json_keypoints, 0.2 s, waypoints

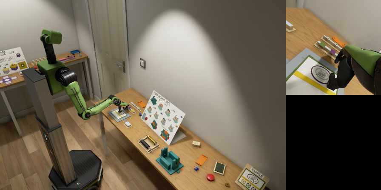R 515 -220 34, 1 -4 -100, 99 -12 2, 21, tips 16 21 106, 17 72 107, 6 43 73, -10 40 65. Base. Camera -531 -1608 1390, 57 60 -56, 72 -69 -2
{"arm": {"points": [513.3, -214.7, 153.6, 494.5, -217.1, 33.3, 535.6, -222.0, 34.1], "thumb": [16.3, 21.3, 106.0], "index": [16.6, 72.4, 107.5], "middle": [6.2, 43.0, 72.9], "ring": [-10.2, 40.2, 64.7]}, "base": [0.0, 0.0, 0.000]}

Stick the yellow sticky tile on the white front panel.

{"arm": {"points": [555.4, -237.6, 163.3, 537.2, -244.5, 43.1, 578.9, -249.4, 44.4], "thumb": [16.6, 21.0, 106.3], "index": [16.5, 72.2, 107.5], "middle": [6.2, 43.1, 74.0], "ring": [-10.2, 40.3, 65.8]}, "base": [0.2, 0.0, 0.001]}
